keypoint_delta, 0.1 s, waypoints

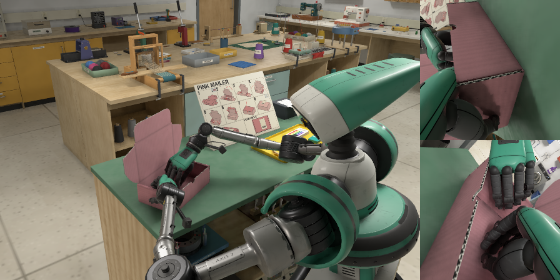R -111 716 1132, -25 97 -3, -57 -17 -81, 3, tips 13 39 123, 21 56 126, 4 57 125, -12 57 122, -28 59 110. L -184 701 1022, -69 59 41, -49 2 -87, 17, tips 13 -36 123, 21 -69 125, 3 -65 125, -13 -62 122, -28 -63 110. Base. Camera 734, 0 43 90, 100 0 0

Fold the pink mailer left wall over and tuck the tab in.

R497516505519504519491497480t504475504i500501500m500500499r500500500 L495520502507503508491505481t503490497i500510498m501505499r501502500l500500500 B500500500
